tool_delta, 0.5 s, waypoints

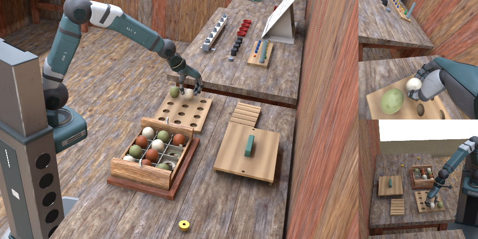R 89 806 1489, -1 100 3, 97 0 25, 36, tips 15 20 125, 21 71 126, 4 72 126. Base. Camera 858, 3 54 84, 100 -6 0

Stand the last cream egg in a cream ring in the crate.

R499499478500500500483t501514497i500492498m500495498 B500500500
